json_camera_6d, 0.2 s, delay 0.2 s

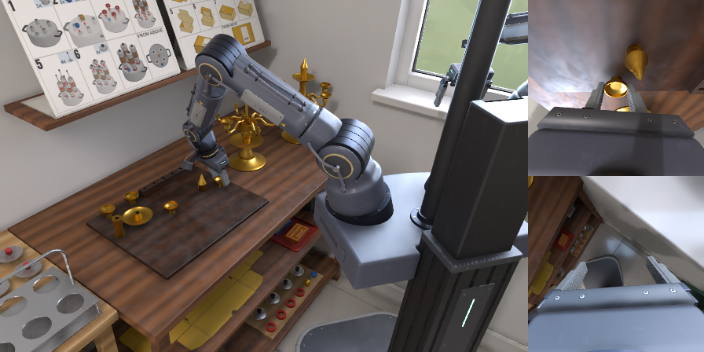R 578 -222 1285, -5 67 74, 100 -2 8, 110. L -139 8 1380, 22 66 72, -71 -40 58, 41. Base. Camera 799, 3 -84 -54
{"right": {"position": [0.578, -0.222, 1.285], "rotation": [-0.072, -0.742, 0.667, 0.996, -0.023, 0.083], "gripper": 0.110}, "left": {"position": [-0.139, 0.008, 1.380], "rotation": [-0.675, 0.632, -0.380, -0.705, -0.403, 0.584], "gripper": 0.041}, "base": [0.000, 0.000, 0.000]}

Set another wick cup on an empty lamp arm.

{"right": {"position": [0.578, -0.222, 1.285], "rotation": [-0.072, -0.742, 0.667, 0.996, -0.022, 0.083], "gripper": 0.110}, "left": {"position": [-0.138, 0.006, 1.378], "rotation": [-0.675, 0.632, -0.381, -0.705, -0.401, 0.585], "gripper": 0.031}, "base": [0.000, 0.000, 0.000]}
